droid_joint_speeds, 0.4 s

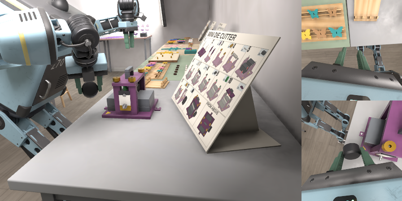R joints 130 80 -95 120 125 -84 101, 367 -299 113, -24 49 -84, 89 46 1, 51. L joints 131 56 -72 132 111 -105 -118, 365 227 188, 0 0 -100, -30 -95 0, 34. Torso joints 334. Base. Camera 694 -967 311, -18 93 -33, 98 17 -4

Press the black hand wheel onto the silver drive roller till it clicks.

[-0.29, -0.07, -0.29, -0.80, 0.79, 0.58, -0.48, 0.65, 0.01, 0.00, 0.00, 0.01, 0.01, 0.00, 0.01, 0.69, -0.002, 0.000, 0.000, 0.000]
